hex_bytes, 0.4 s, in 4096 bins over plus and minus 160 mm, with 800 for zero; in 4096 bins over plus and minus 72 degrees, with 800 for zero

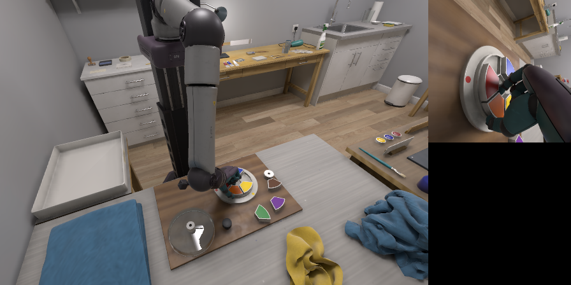R 50 593 435, 45 89 -7, 15 0 99, 27, tips 15 18 124, 15 75 126, 6 45 63, -10 42 56, -22 42 51. Base. Camera 638, -2 64 77, 100 3 0

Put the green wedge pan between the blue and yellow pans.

6BF7E760481A80A83CA367FF7D48008008318028007FB8528037E484F8007E6830800800800
